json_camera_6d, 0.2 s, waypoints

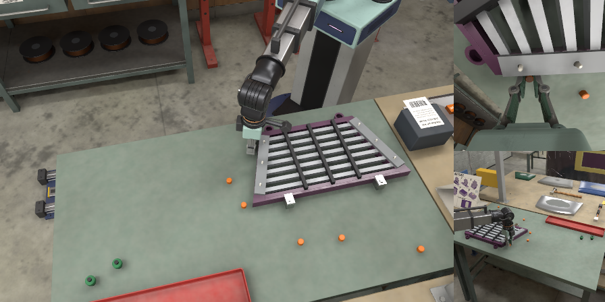R 75 -12 1159, 1 57 82, -14 82 -56, 14. Base. Camera 965, -1 -57 -82
{"arm": {"position": [0.075, -0.012, 1.159], "rotation": [0.990, 0.112, -0.086, -0.141, 0.815, -0.562], "gripper": 0.014}, "base": [0.000, 0.000, 0.000]}

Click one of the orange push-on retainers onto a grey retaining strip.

{"arm": {"position": [0.074, -0.025, 1.140], "rotation": [0.990, 0.112, -0.086, -0.141, 0.815, -0.562], "gripper": 0.000}, "base": [0.000, 0.000, 0.000]}
